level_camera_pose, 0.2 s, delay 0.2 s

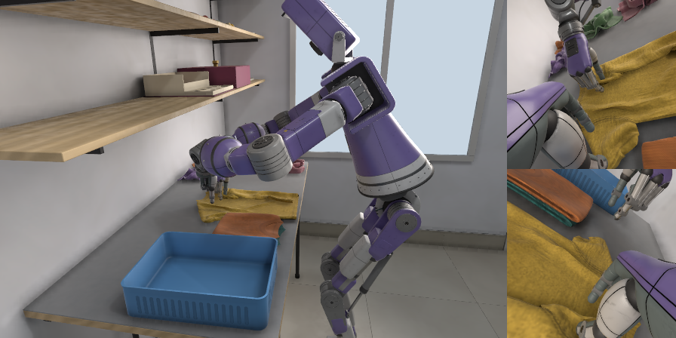R -148 541 1279, 0 100 0, -33 0 -95, 16, tips 15 25 124, 15 69 126, 6 43 75, -10 40 66. L -166 467 1090, 0 100 0, 15 0 -99, 21, tips 15 -21 124, 15 -72 126, 7 -43 74, -10 -40 66. Base. Camera 569, -1 32 95, 100 3 0
R463635570500600500467500405016t500500500i500500500m500500500r500500500 L459617522500600500515500401021t500500500i500500500m500500500r500500500 B500500500

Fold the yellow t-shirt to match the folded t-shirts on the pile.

R463633570500600500467500405018t500499500m500500499r500500499 Lm500500499
